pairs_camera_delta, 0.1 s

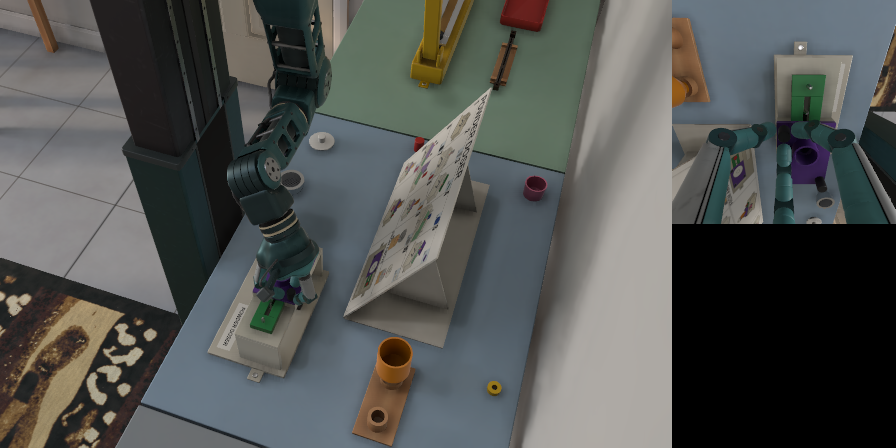R -77 113 1215, 0 62 79, -66 -59 46, 23, tips 0 -20 152, 17 10 152, -17 10 152. Base. Camera 1159, 0 -62 -78

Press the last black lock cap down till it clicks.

position x=-1 y=-7 z=-7 rotation rx=+0.0 ry=+0.4 rz=-0.3 grip=-9 thumb thumb_x=+0 thumb_y=+4 thumb_z=+1 index index_x=-4 index_y=-3 index_z=+1 middle middle_x=+4 middle_y=-2 middle_z=+0 | base forward=+0 left=+0 turn_left=+0.0
